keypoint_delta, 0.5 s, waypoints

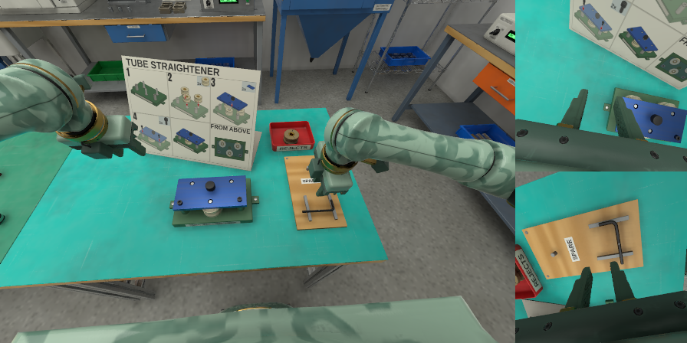R 158 447 279, 0 99 13, 7 13 -99, 28. L -294 355 316, -3 93 37, 100 1 6, 40. Base. Head -4 54. Camera 555, 0 81 59, 100 0 0

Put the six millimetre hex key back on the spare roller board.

R499458523496473557495497564 L500500500 B500500500
